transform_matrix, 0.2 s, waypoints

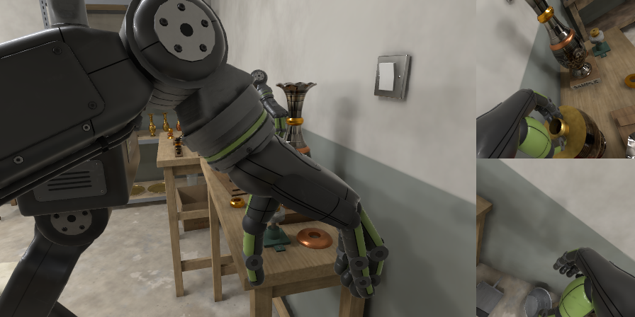R 288 -414 244, 0 0 -100, 99 -17 0, 69, tips 15 5 125, 21 89 126, 4 89 125, -12 90 122, -27 89 109. L 542 371 183, 0 -1 -100, -37 93 -1, 22, tips 14 -28 124, 24 -65 125, 6 -63 125, -10 -42 56, -22 -42 51. Base. Camera 178 -633 429, 22 93 -30, 97 -23 -2
right matrix: 0.166 0.986 0.000 0.288 0.986 -0.166 0.001 -0.414 0.001 0.000 -1.000 0.244; gripper: 0.069; thumb: 0.015 0.005 0.125; index: 0.021 0.089 0.126; middle: 0.004 0.089 0.125; ring: -0.012 0.090 0.122; little: -0.027 0.089 0.109
left matrix: -0.928 -0.372 -0.003 0.542 -0.372 0.928 -0.007 0.371 0.005 -0.006 -1.000 0.183; gripper: 0.022; thumb: 0.014 -0.028 0.124; index: 0.024 -0.065 0.125; middle: 0.006 -0.063 0.125; ring: -0.010 -0.042 0.056; little: -0.022 -0.042 0.051
base: 0.000 0.000 0.000

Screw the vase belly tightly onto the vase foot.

right matrix: 0.166 0.986 -0.001 0.288 0.986 -0.166 0.001 -0.414 0.001 -0.001 -1.000 0.244; gripper: 0.070; little: -0.028 0.091 0.108
left matrix: -0.938 -0.347 -0.010 0.540 -0.347 0.938 -0.005 0.370 0.012 -0.001 -1.000 0.175; gripper: 0.007; thumb: 0.017 -0.048 0.118; index: 0.022 -0.054 0.122; middle: 0.006 -0.054 0.121; ring: -0.011 -0.043 0.055; little: -0.022 -0.042 0.050
